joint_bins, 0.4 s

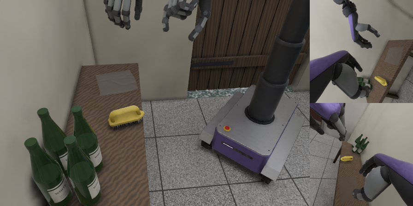R joints 2 28 10 106 36 -74 -16, 672 -574 334, 1 -5 -100, 97 24 -1, 80, tips 26 29 218, 37 135 219, 7 135 219, -22 136 213, -48 140 191. L joints 63 -3 -103 84 2 -57 53, 695 -291 369, 53 2 -85, -47 84 -27, 50, tips 27 -29 218, 27 -135 219, 11 -76 130, -17 -70 115, -38 -68 104. Torso joints 806. Camera 1426 183 748, -58 -48 -66, -63 77 0

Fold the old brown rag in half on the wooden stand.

150 144 118 97 161 133 81 122 128 128 128 128 128 128 128 128 128 128 128 128 128 128 128 107 122 147 116 113 160 69 77 128 128 128 128 128 128 128 128 128 128 128 128 128 128 128 129
